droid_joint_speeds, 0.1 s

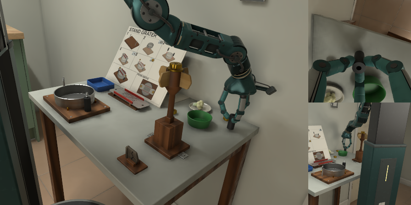R joints 11 31 46 21 -41 147, 597 -72 57, 0 0 -100, -98 -19 0, 18, tips 0 -19 152, 15 8 152, -15 8 152. Torso joints 798. Base. Camera 94 -631 411, 32 85 -42, 94 -32 7

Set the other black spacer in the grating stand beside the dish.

[-0.11, -0.43, 1.10, -0.13, -0.67, 0.13, 0.98, 0.000, 0.000, 0.000, 0.000, 0.000, 0.000, 0.000, 0.000, 0.000, 0.000, 0.000, 0.000, 0.00]
